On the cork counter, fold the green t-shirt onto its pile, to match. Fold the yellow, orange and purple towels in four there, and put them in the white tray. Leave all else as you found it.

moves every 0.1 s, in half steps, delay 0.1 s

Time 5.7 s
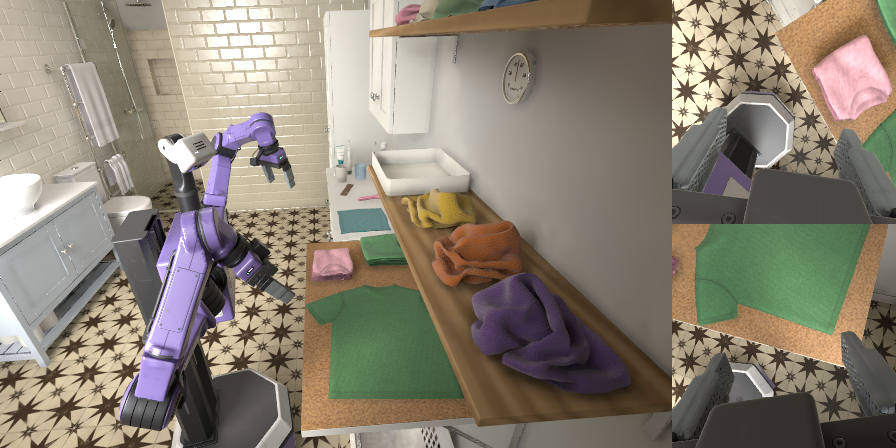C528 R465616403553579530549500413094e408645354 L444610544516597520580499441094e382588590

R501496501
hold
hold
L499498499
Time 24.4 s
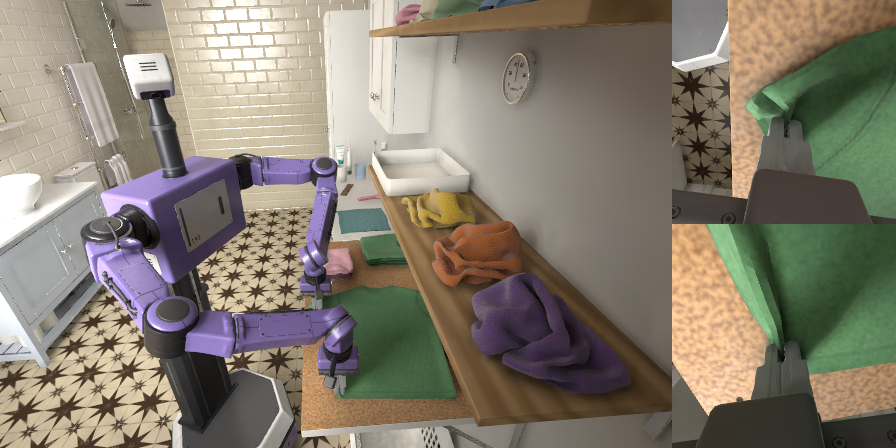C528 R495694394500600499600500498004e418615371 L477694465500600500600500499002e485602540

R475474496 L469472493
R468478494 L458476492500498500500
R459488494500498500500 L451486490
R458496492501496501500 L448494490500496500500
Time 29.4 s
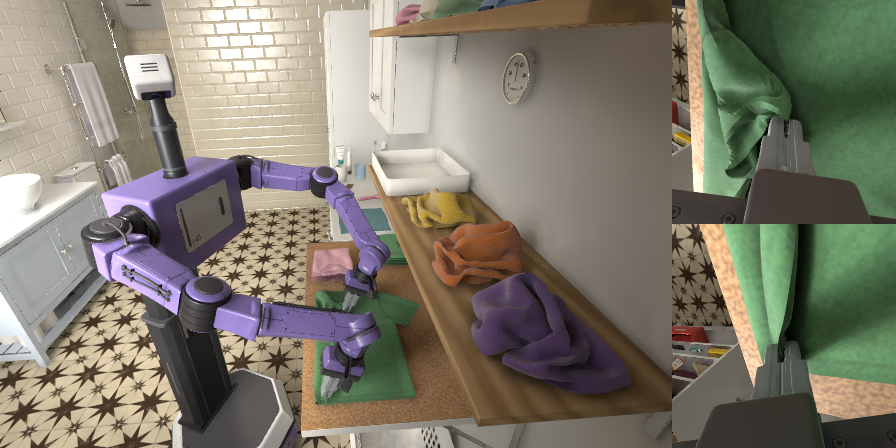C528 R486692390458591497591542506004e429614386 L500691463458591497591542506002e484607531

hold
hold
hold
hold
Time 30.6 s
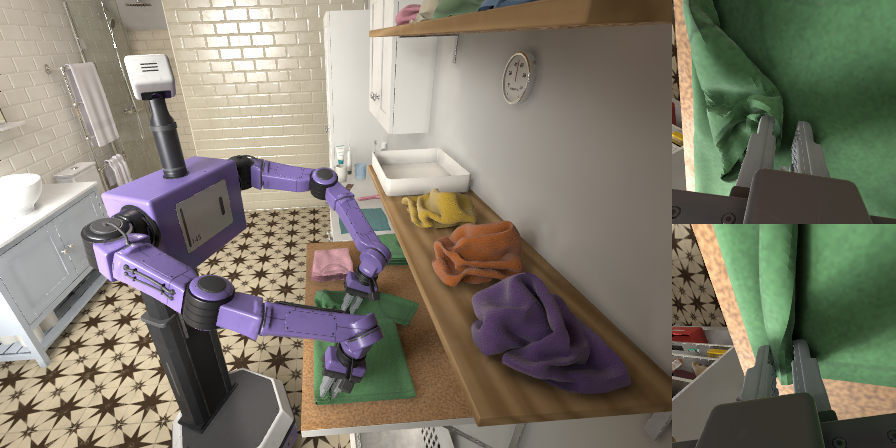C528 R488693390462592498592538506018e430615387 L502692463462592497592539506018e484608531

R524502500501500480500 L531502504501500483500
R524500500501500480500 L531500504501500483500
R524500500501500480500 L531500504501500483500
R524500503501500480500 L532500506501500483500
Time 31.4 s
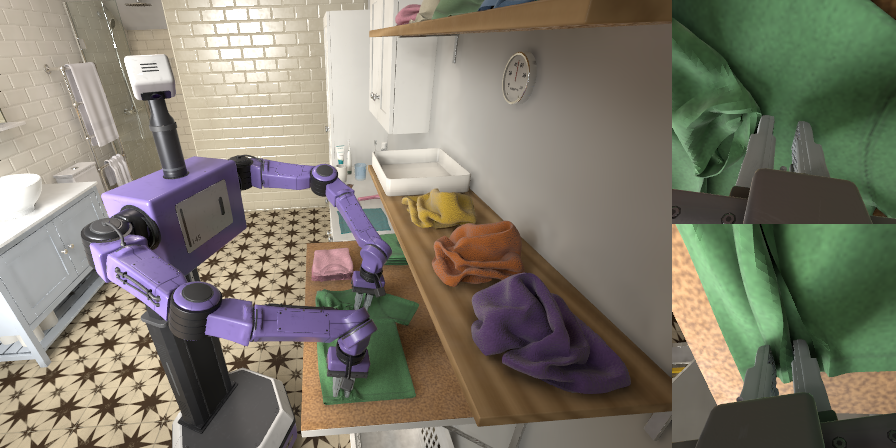C528 R497693391485599499599515507018e426614379 L513692464481598499598519507018e485605532

R523498501501500483500 L532498506501500483500
R523486501501500483500 L530486503502500482500
R521472503501500486500 L525474501502500482500
R514456501501500486500 L520458501501500483500
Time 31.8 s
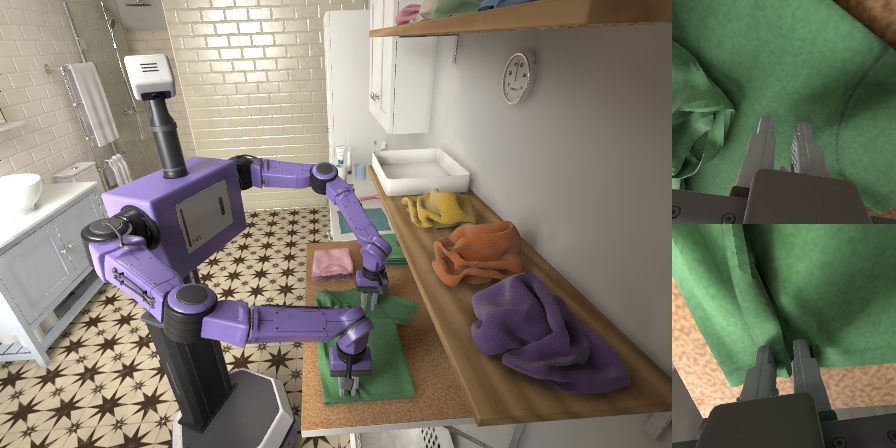C528 R501691391494600500600506507018e424612377 L519690465492600500599508507018e485603533

R508450500501500489500e484478474 L513454502501500483500
R503462500e490490482 L507464502
Re495500494 L503482500
hold
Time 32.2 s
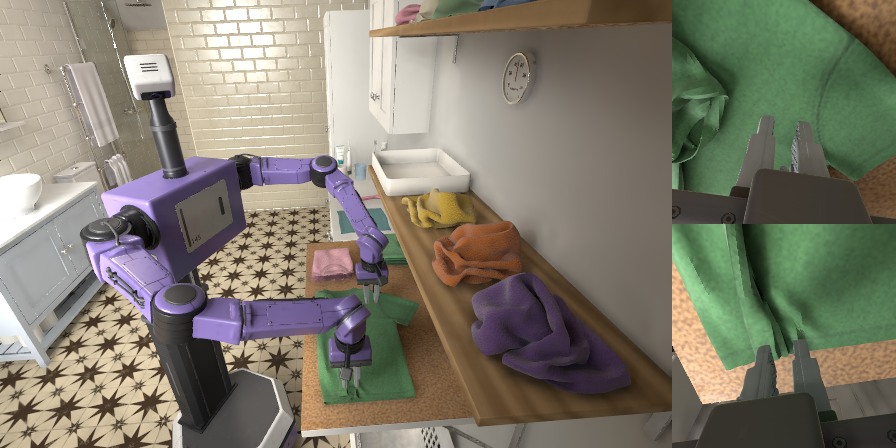C528 R502684391500600500600500507018e422610373 L521684465500600500600500507018e485599535

hold
hold
hold
L479496500500500500482
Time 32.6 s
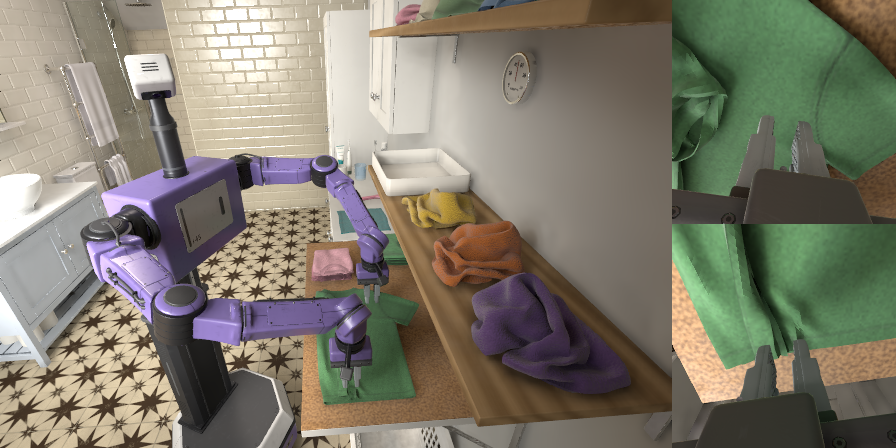C528 R502684391499600500600501507018e422610373 L521684465500600500600500507018e485598535

L458494498e499500520
L428494495
L407498492
R500498500 L391500490
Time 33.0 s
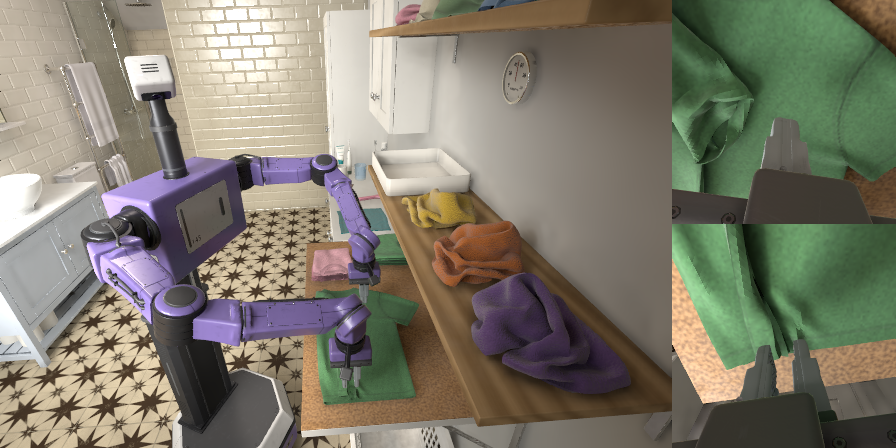C528 R502684391499600500600501507018e422610373 L510683464500600500600500507000e485598539

L387504491500500500500
L390508491
L396514492
L413522493
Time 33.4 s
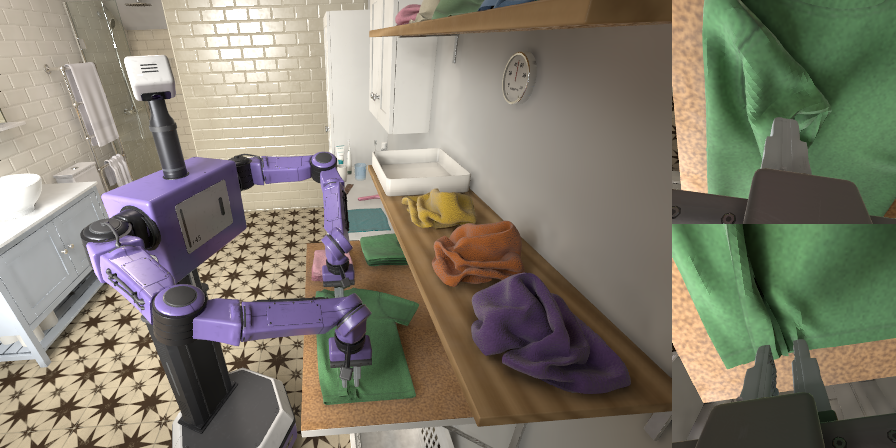C528 R502684391499600500600501507018e422610373 L493684463500600500600500507000e485597540

L432530494
L458536495
L479538497
L503530500
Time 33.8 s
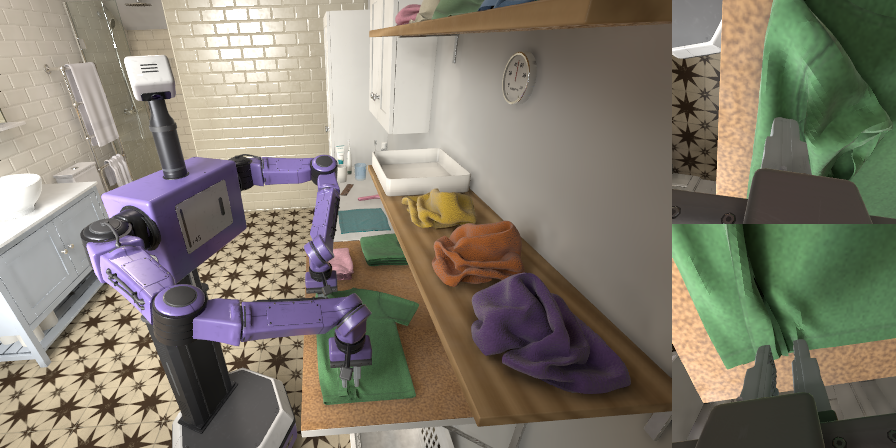C528 R502684391499600500600501507018e422610373 L482689462500600500600500507000e485600539

L518522502
L532510503
L538506506
L545502505
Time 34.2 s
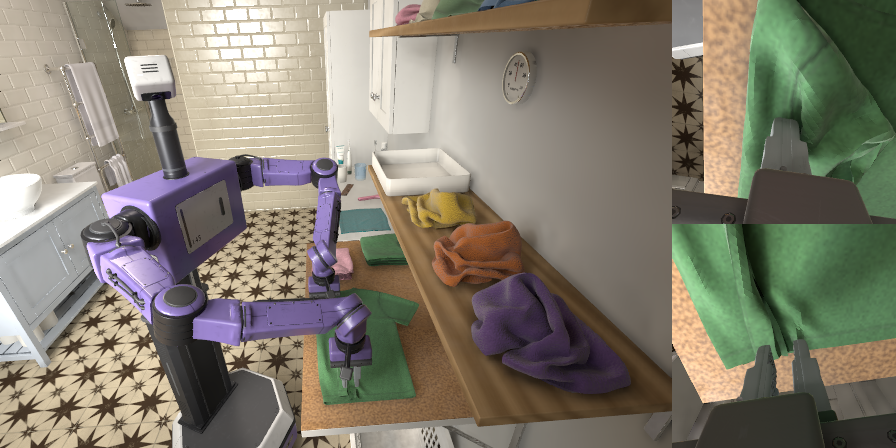C528 R502684391499600500600501507018e422610373 L485693462500600500600500507000e485602538

L549500507
L551500506
L551500506
L551500506
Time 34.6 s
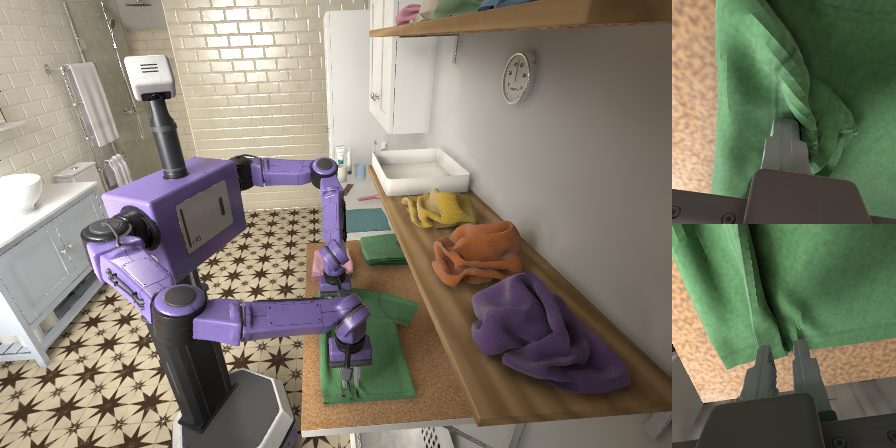C528 R502684391499600500600501507018e422610373 L493693463500600500600500507000e485602538

L549500507
L549500507
L549500507
L549500507
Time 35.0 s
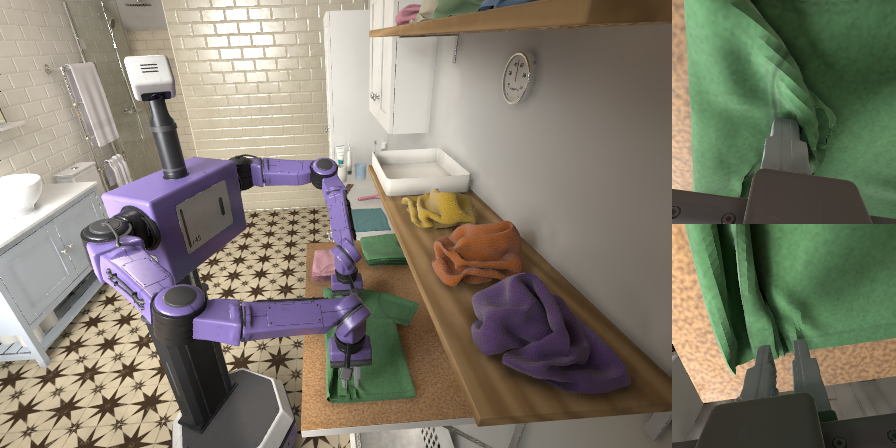C528 R502684391499600500600501507018e422610373 L502693464500600500600500507000e485602538

L551498508
L551498508
L551498508
L548498508
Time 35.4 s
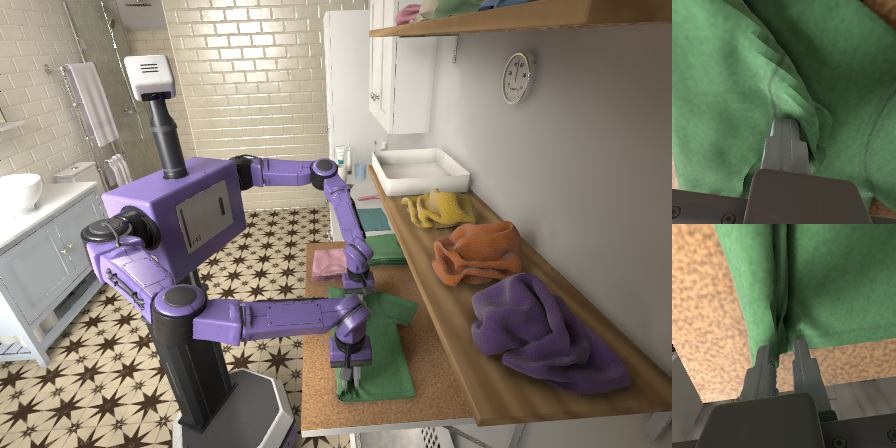C528 R502684391499600500600501507018e422610373 L511693466500600500600500507000e485602537

L545494508
L538482506
L531472504
L520474501
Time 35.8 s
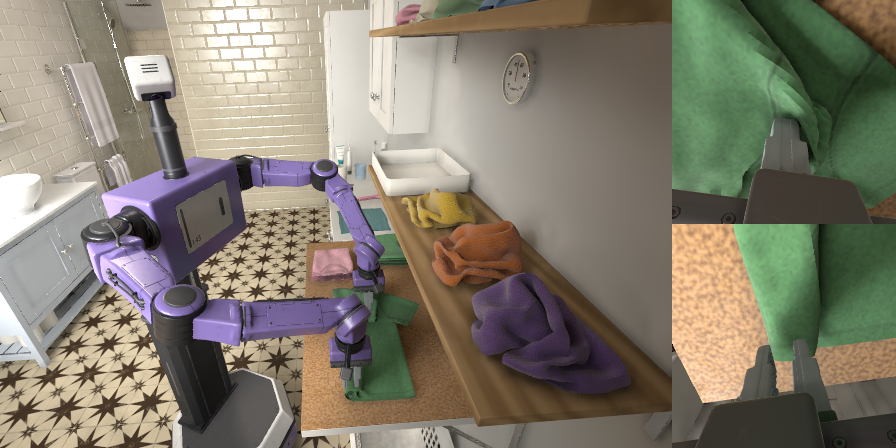C528 R502684391499600500600501507018e422610373 L519691467500600500600500507000e485603536

hold
hold
hold
hold
L497494497500500494540
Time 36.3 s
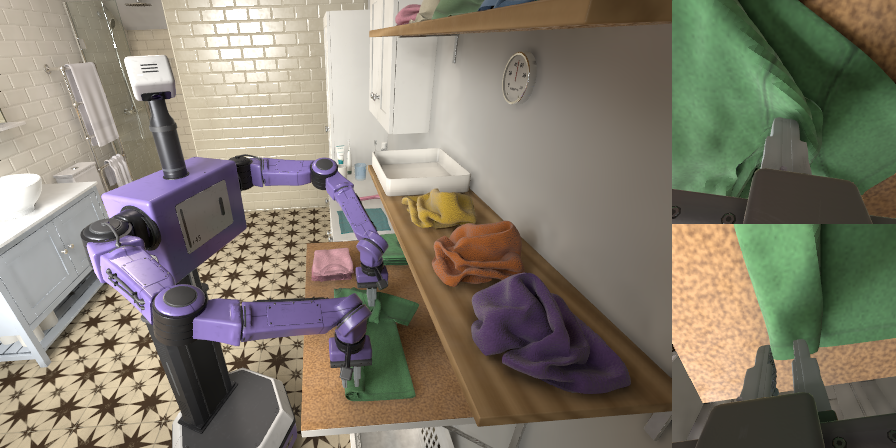C528 R502684391499600500600501507018e422610373 L521689467500600500600500507000e485601536

L496486493501500489500
L495476488501500483500
L494470484501500480500
L494466481501500477500
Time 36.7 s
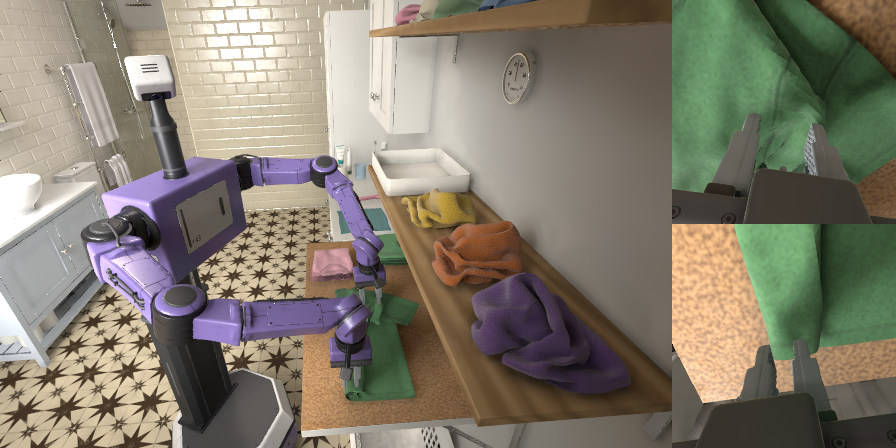C528 R502684391499600500600501507018e422610373 L520686465509600500599491507040e485598536

L494466481501500475500
L494466481501500475500
L492466483503502476500
L494470484503500479500e499482493
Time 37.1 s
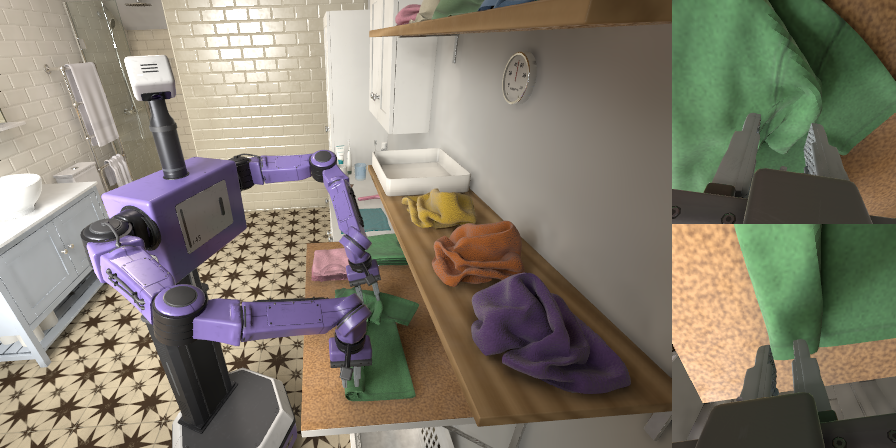C528 R502684391499600500600501507018e422610373 L519679462524597501597476506040e485593536

L494478487501500483500
L498488491
L499494496
hold
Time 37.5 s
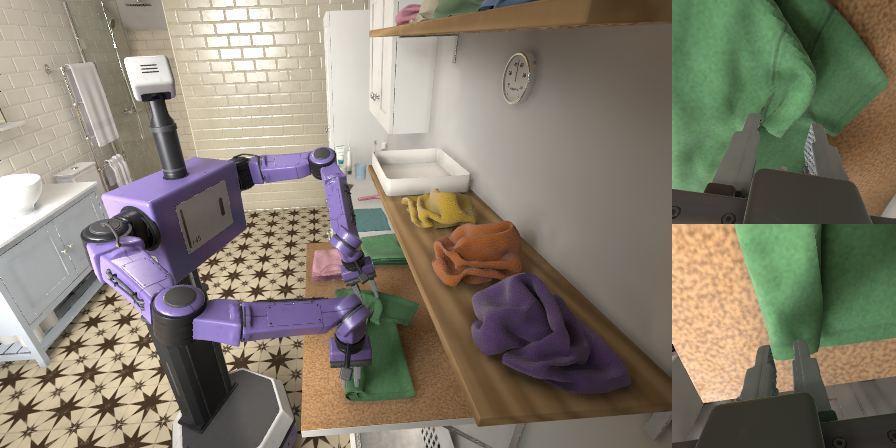C528 R502684391499600500600501507018e422610373 L519676460531595502595469506040e485592535

hold
L514512512501500507500
L528526526501500516500
L539540537499500525500
L539548537498500531500
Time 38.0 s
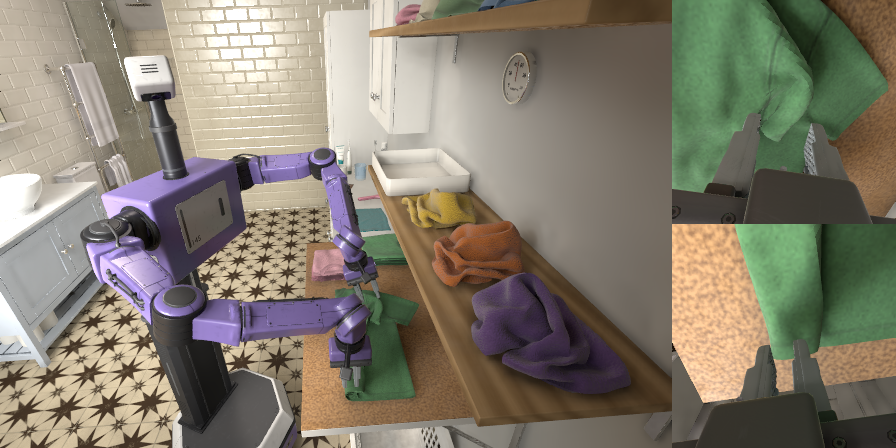C528 R502684391499600500600501507018e422610373 L520678462527596502596473506040e485593535

L531550531498500534500
L520548522497500532500
L509540510497500524500
L503532503499500517500
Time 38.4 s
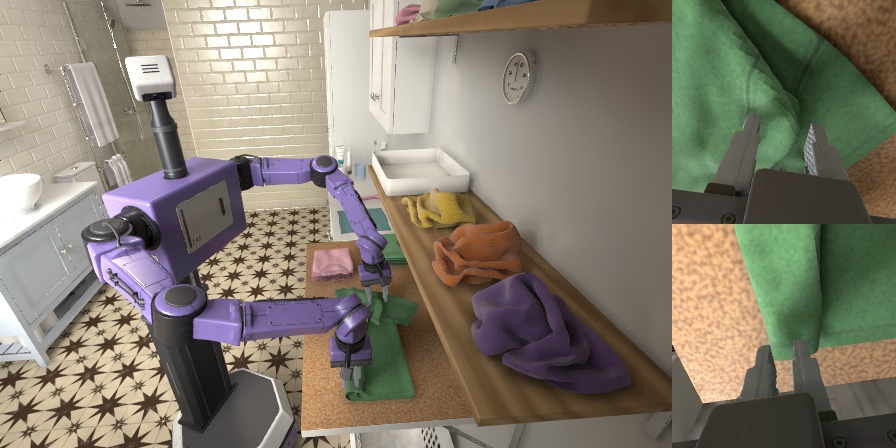C528 R502684391499600500600501507018e422610373 L527688468505600501600495506040e485601535

L500522500
L499516501
L500510500
L500504500
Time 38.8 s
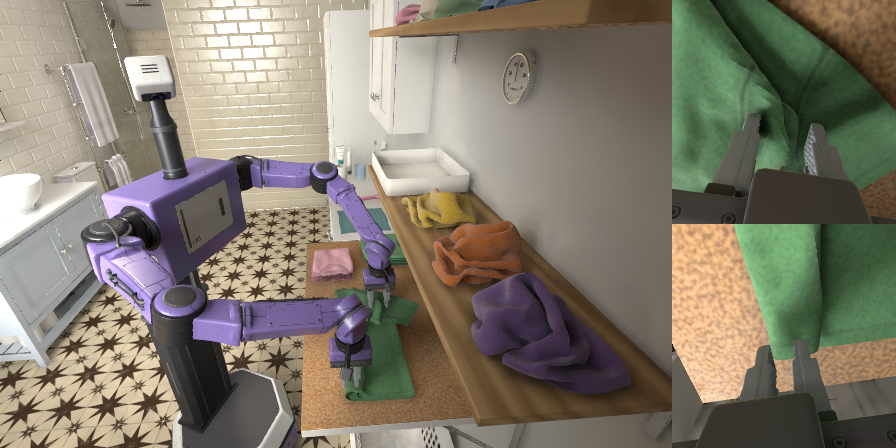C528 R502684391499600500600501507018e422610373 L527692468500600501600500506040e485604533

hold
hold
L500500500500500500460
hold
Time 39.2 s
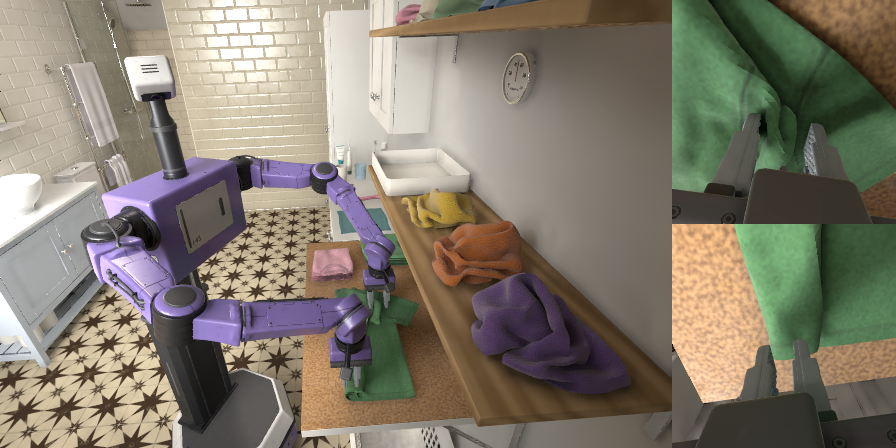C528 R502684391499600500600501507018e422610373 L527692468500600501600500506040e485604533

hold
hold
hold
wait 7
R500496500 L497490500500500494500
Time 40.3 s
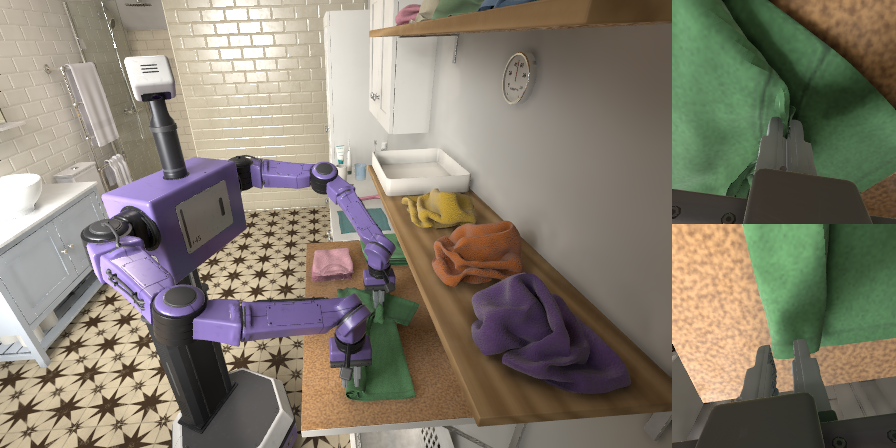C528 R502684391499600500600501507018e422610373 L527692468500600501600500506004e485604533

R499490499 L493478501499500487500
R499482499 L484462501500500479500
R496476498 L473450503500498473500
R496474498 L460442501501500472500
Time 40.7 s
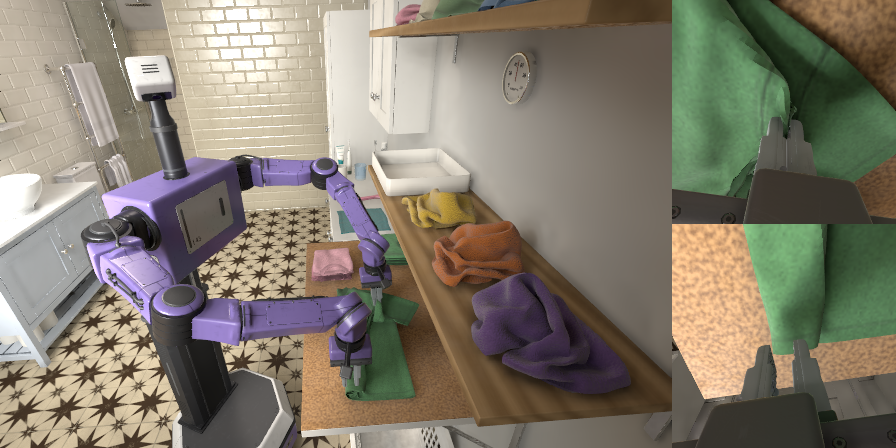C528 R502682391499600500600501507018e422610373 L525688468509600500599491506004e485601536

R494474497499502499500 L449438500501500475500
R497476497 L438436500501500480500
R497476497 L431438501502500487500
R497476497 L419442500502500493500
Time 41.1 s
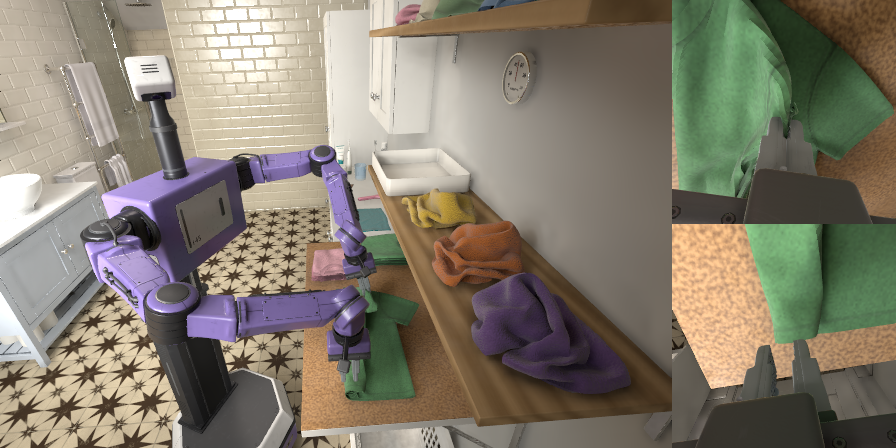C528 R501677390500600500600500506018e421606371 L514676468525597501597475506004e484590544

R494476497 L412450501
R490480495 L406460501501500501500
R483484493 L404474501501500504500e497486506
R479488492 L402490499501500507500e500496503
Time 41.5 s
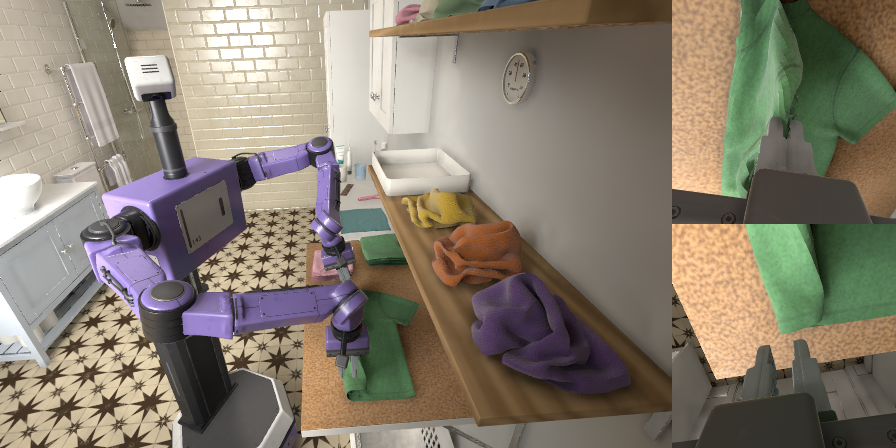C528 R499673389500600500600500506018e419604369 L498668468525597501597475506004e483584546

R478490490 L401504498499498511500e503506500
R478490490 L402516499499498514500e503512492
R478490493 L405526499499500517500e505520490
R478490493 L411532500500500518500e506526492
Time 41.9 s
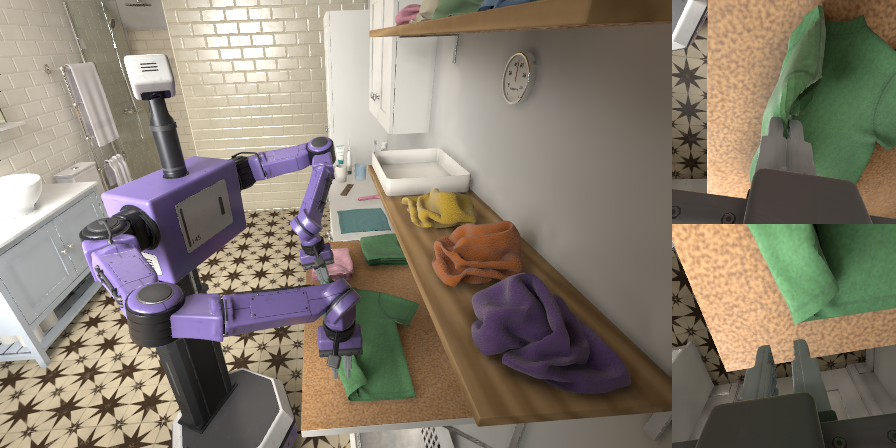C528 R496672388500600500600500506018e417603366 L483669468520598501598480507004e483585546

R478490493 L416538500500500518500
R478490493 L424542499499500517500
R478490493 L431542498499500517500
R481492493 L442536498498500518500
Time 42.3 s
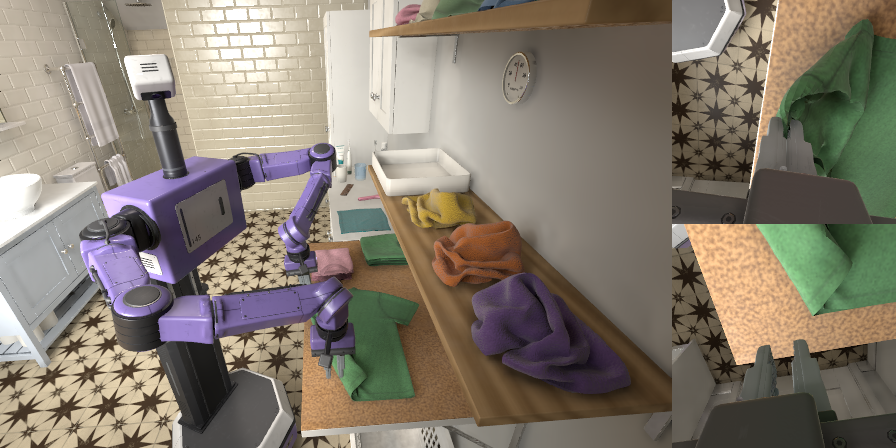C528 R492670387500600500600500506018e412601362 L467677468508600500599492507004e484592543

R485494495 L453528502499500517500
R492496497 L472516501
L487508501500500506500
hold
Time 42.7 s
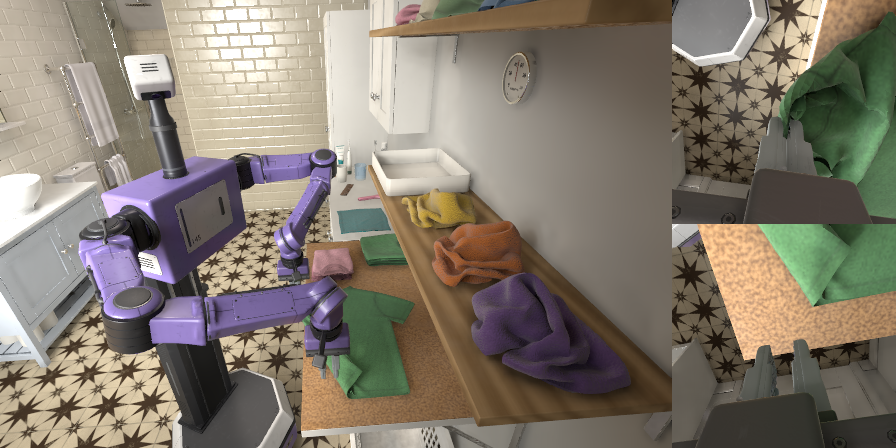C528 R490669386500600500600500506018e411601361 L461681468501600500600499507004e484595542

hold
hold
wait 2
R505502506500494500520
R509508510500490500500
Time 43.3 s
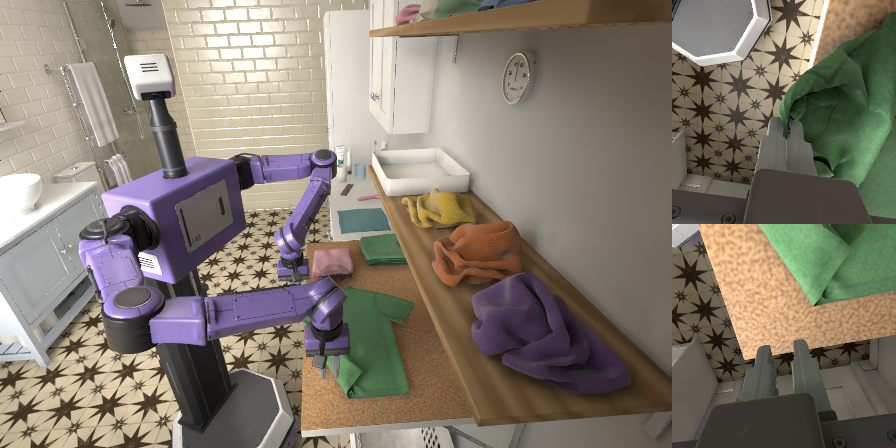C528 R490669386500600500600500507024e411601361 L461681468500600500600500507004e484595542

R516514518500482500500
R520518522500478500500
R523518528500476500500e523522522
R523518528500476500500e524524524
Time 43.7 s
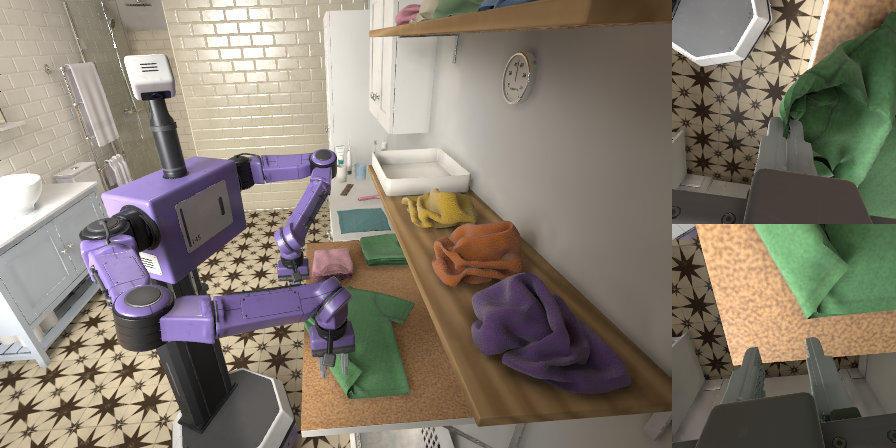C528 R493671389500600500599500517038e413602363 L461681468500600500600500507004e484595542

R524518527501474499500e524518524
R524520527501474499500e526514525
R524518527501474499500e523514525
R524520527499474499500
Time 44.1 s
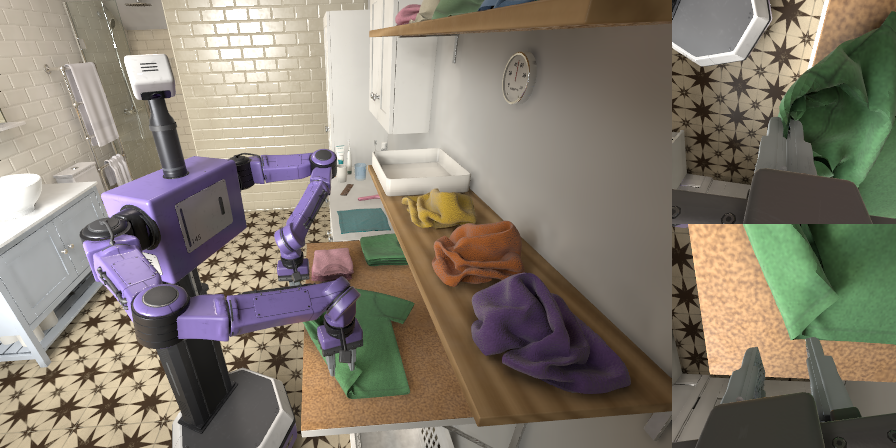C528 R497675394500600500595500532038e418605367 L461681468500600500600500507004e484595542

R523520525499474499500
R524520527500476500500
R524518527500476500500
R524520527500476500500
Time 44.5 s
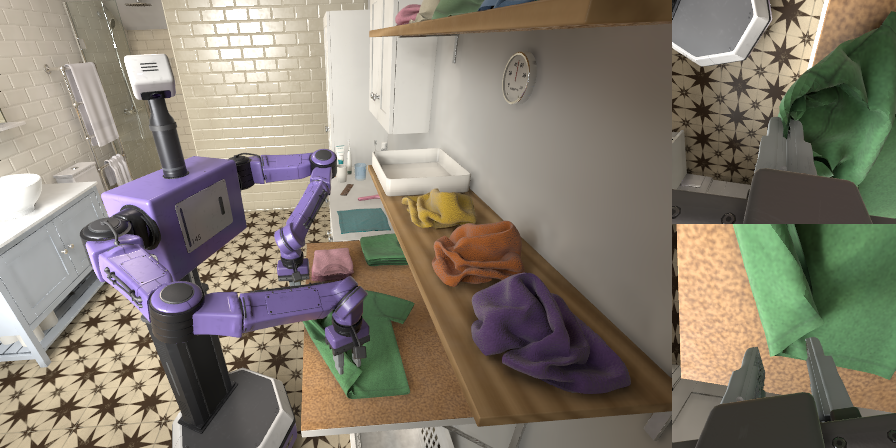C528 R502679399499600500587500548038e423608374 L461681468500600500600500507004e484595542

R521524527499478499500
R523532525499482499500
R520542522
R516552518
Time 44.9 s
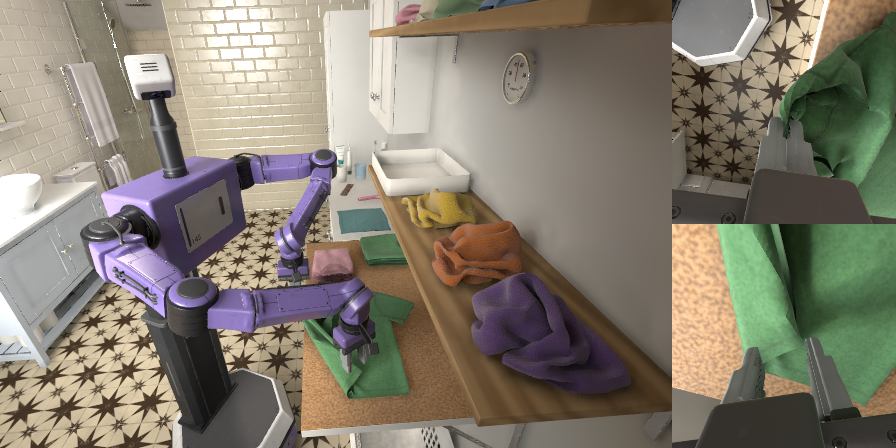C528 R505683403500600500582500558038e426610379 L461681468500600500600500507004e484595542

R509550510501500499500e507530526
R504540504e503524516
R500524500e501518507
R499512501
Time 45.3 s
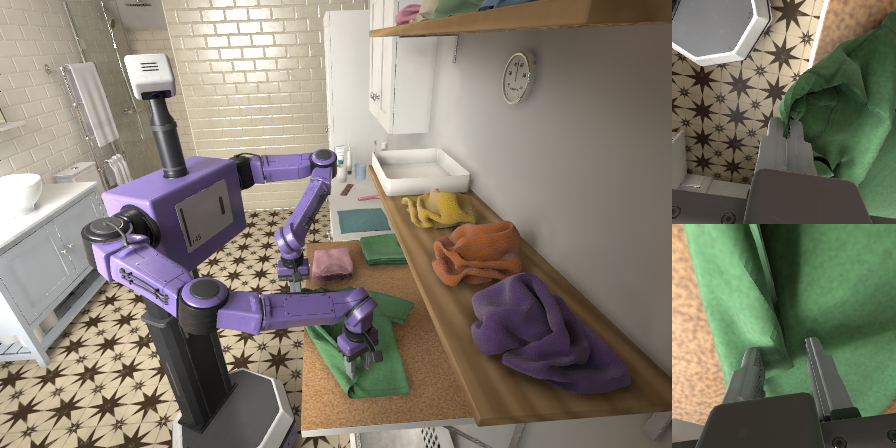C528 R507691405500600500581500558038e428615385 L461681468500600500600500507004e484595542

hold
hold
R500500500
R500500500500500500497
hold
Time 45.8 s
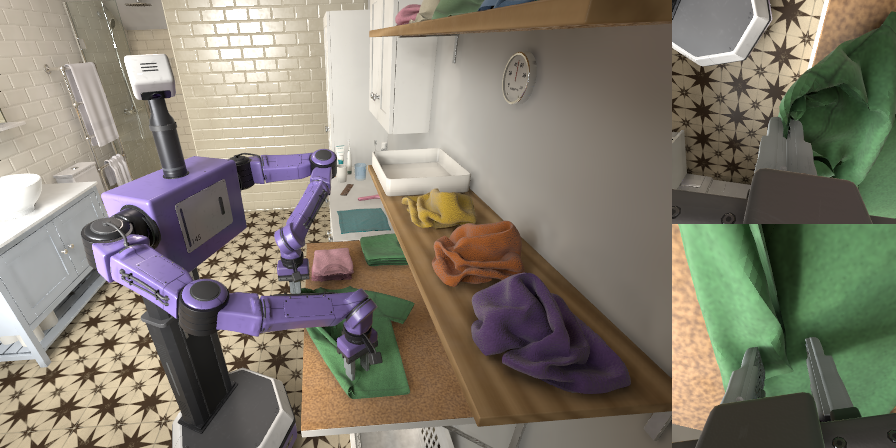C528 R507692405500600500581500558038e428616385 L461681468500600500600500507004e484595542

R500500500500500500497
hold
R500500500500500500497
hold
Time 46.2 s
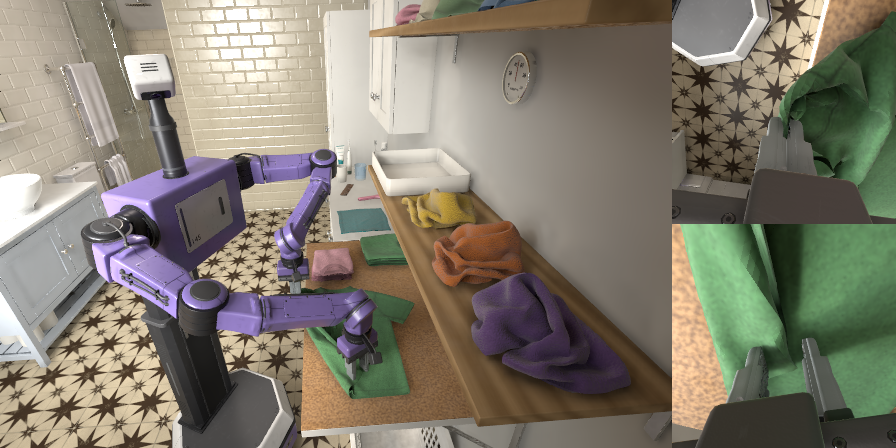C528 R507692405500600500581500558029e428616385 L461681468500600500600500507004e484595542

R500500500500500500497
hold
R500500500500500500497
hold
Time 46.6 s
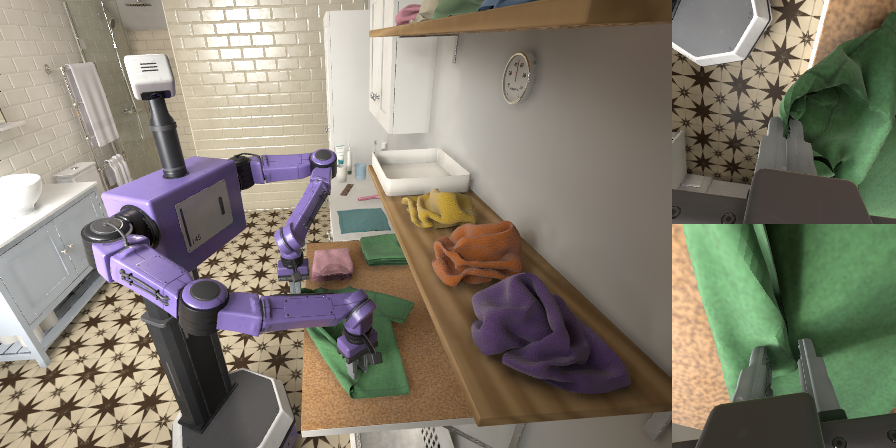C528 R507692405500600500581500558026e428616385 L461681468500600500600500507004e484595542

R500500500500500500497
hold
R500500500500500500497
hold
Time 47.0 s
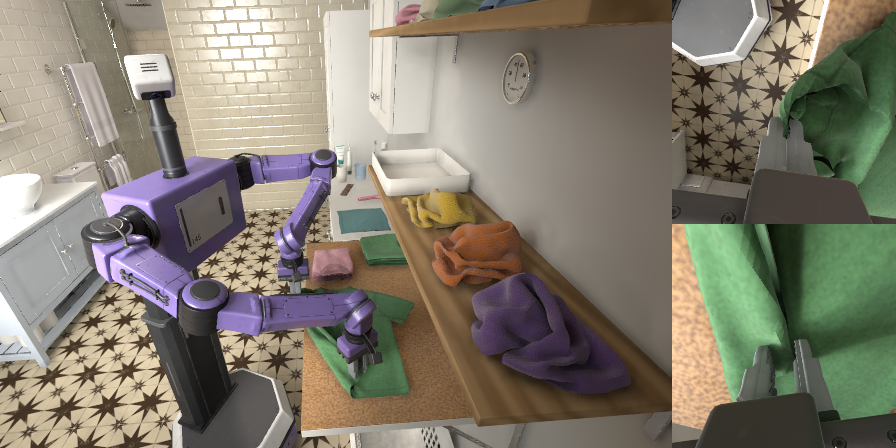C528 R507692405500600500581500558017e428616385 L461681468500600500600500507004e484595542

R500500500500500500497
hold
R500500500500500500497
hold
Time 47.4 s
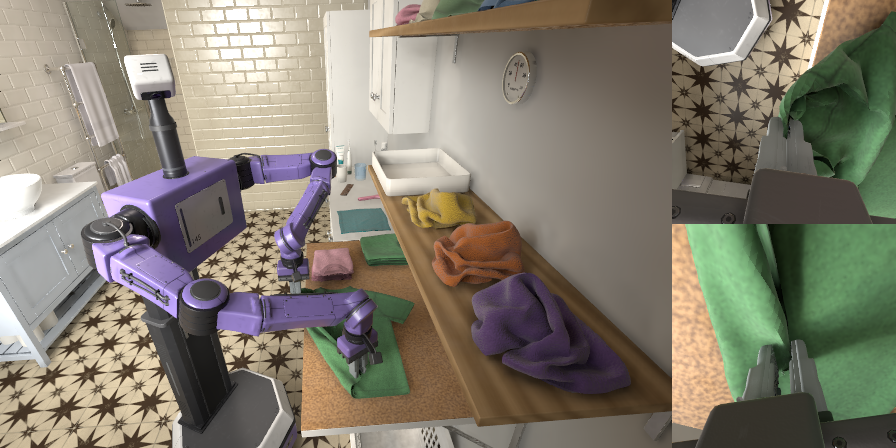C528 R507692405500600500581500559014e428616385 L461681468500600500600500507004e484595542

R500500500500500500497
hold
R500500500500500500497
hold
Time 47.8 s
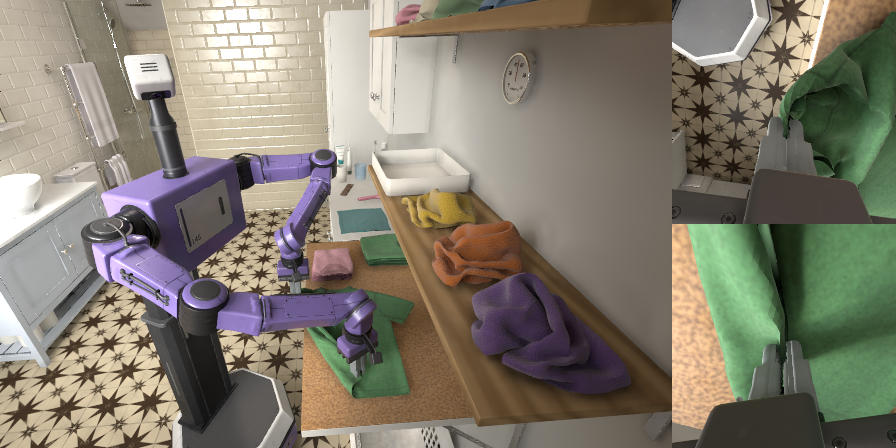C528 R507692405500600500581500559003e428616385 L461681468500600500600500507004e484595542

hold
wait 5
R497488497 L501500501
R493472495499502499500 L504502502
R486454491500506497500 L507504502
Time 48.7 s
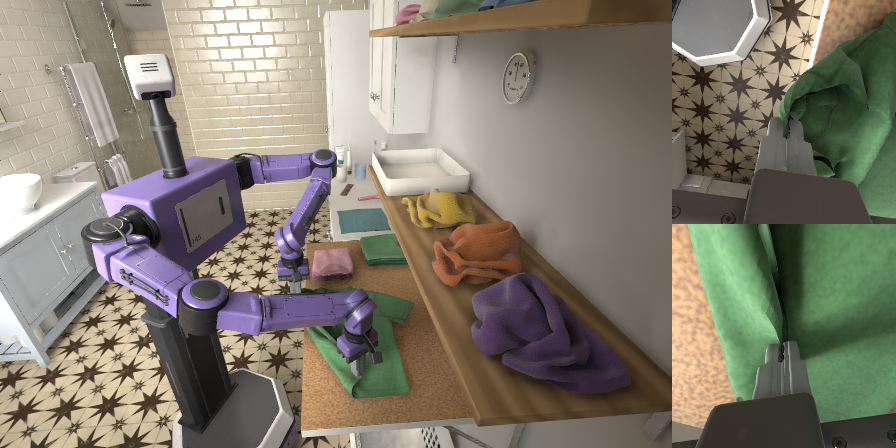C528 R507691405500600500581500558003e428616385 L461681468500600500600500507004e484595542

R478444488500512500500 L508504500
R468438480500520500500 L508504500
R459438475501528501500e466468444 L508504500
R448446469500534500500e454474437 L510506502
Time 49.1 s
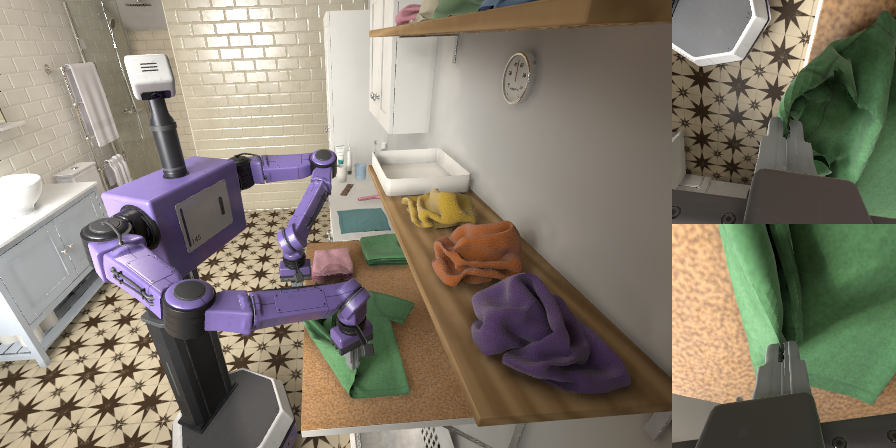C528 R502680402501600500587499549003e423609375 L463682468500600500600500507004e484596543

R439458466501538501500 L508506500
R430478461501540501500 L510504499
R427496461501540501500 L508504500
R431520462501536501500 L510504502
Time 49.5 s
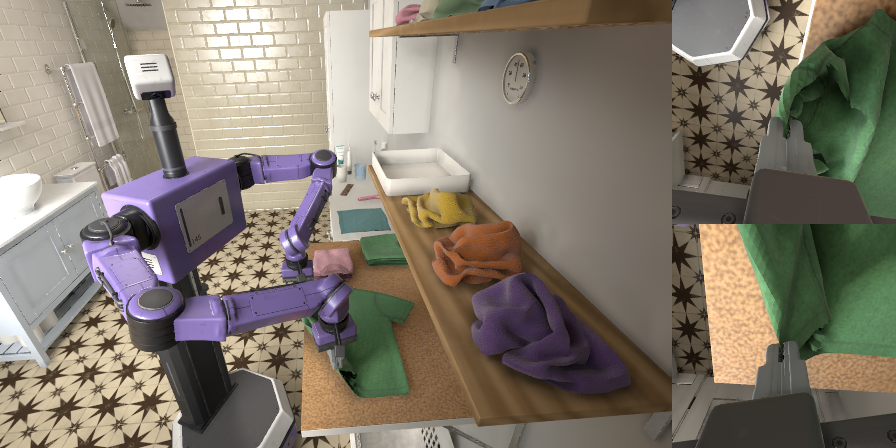C528 R492675396501600500595499530003e416606366 L464683468500600500600500507004e484596543

R439538468500532503500 L510506502
R450550475500526503500 L511504501
R461556481499520501500e474526486 L511504501
R474554486500514500500e478526490 L508504500
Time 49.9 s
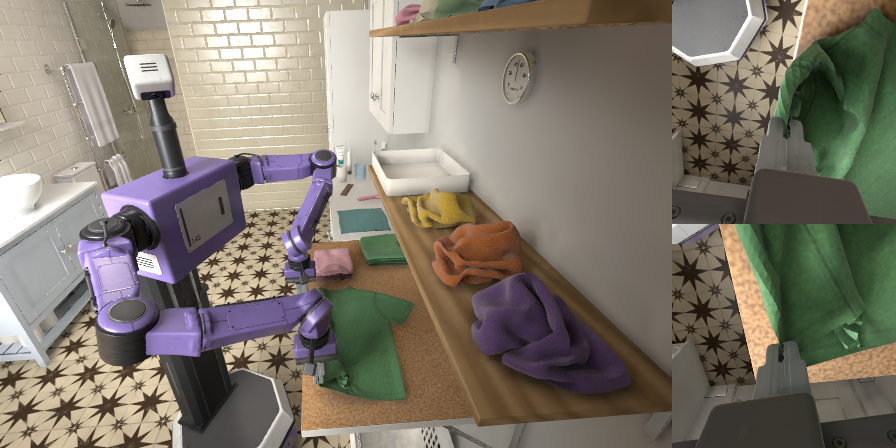C528 R481683390500600500599500511003e406606358 L466683468500600500600500507004e484596544

R481548490500508500500 L506504500
R489530494500504500500 L503502500500502500500
hold
hold
